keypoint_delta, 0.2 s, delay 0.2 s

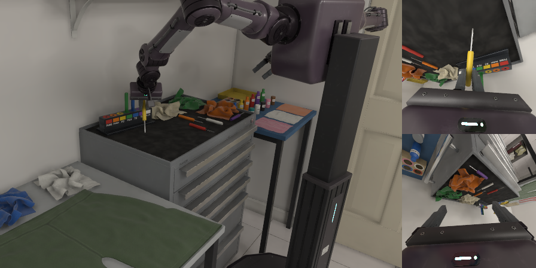R 302 387 1692, -72 67 -18, 24 0 -97, 110. L -185 455 1312, -14 80 58, -97 -1 -22, 13. Base. Camera 1545, 3 39 92, 100 -7 0

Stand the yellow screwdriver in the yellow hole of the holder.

R500500500500500500500500500 L497500514465464521436464524 B500500500
